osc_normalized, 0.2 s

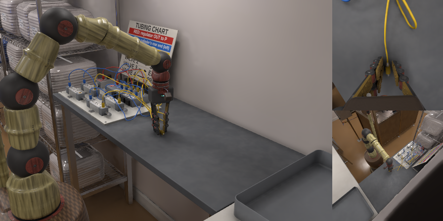R 560 14 21, 0 0 -100, 97 -22 0, 24. Camera -170 -1027 635, 54 75 -39, 81 -59 0

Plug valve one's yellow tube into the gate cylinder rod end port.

[-0.004, 0.002, 0.001, 0.000, 0.000, 0.000, 0.90]
